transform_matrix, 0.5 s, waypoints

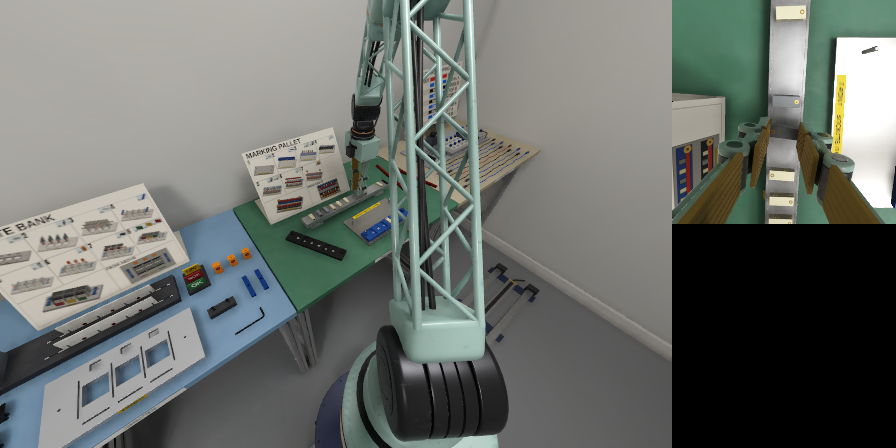R 668 -411 87, 0 0 -100, -100 9 0, 33. Camera 45 162 717, 56 -41 -71, -59 -81 0
matrix: -0.090 -0.996 0.003 0.668 -0.996 0.090 0.001 -0.411 -0.001 -0.003 -1.000 0.087; gripper: 0.033

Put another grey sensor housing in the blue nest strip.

matrix: 0.019 -1.000 0.001 0.501 -1.000 -0.019 0.004 -0.396 -0.003 -0.001 -1.000 0.095; gripper: 0.027
